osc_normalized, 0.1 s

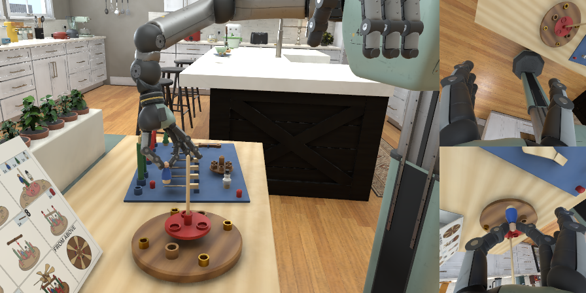R 581 -154 149, -15 35 -92, -96 -27 5, 8, tips 0 -14 144, 23 78 145, 0 12 146, -23 84 143. L 419 299 479, 0 0 -100, 0 -100 0, 126, tips 0 76 145, 23 -74 147, 0 -74 147, -23 -74 147. Base. Camera 683 680 493, -26 -90 -34, -96 27 3

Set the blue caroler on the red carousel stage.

[0.034, 0.159, 0.005, -0.007, -0.001, 0.139, 1.00, 0.000, 0.000, 0.000, 0.000, 0.000, 0.000, 0.000, 0.000, 0.000, 0.000, -0.004, 0.007, -0.001, 0.003, 0.000, 0.000, 0.000, 0.000, -1.00, 0.000, 0.000, 0.000, 0.000, 0.000, 0.000, 0.000, 0.000, 0.000, 0.000, 0.000, 0.000, 0.000, 0.000, 0.000]
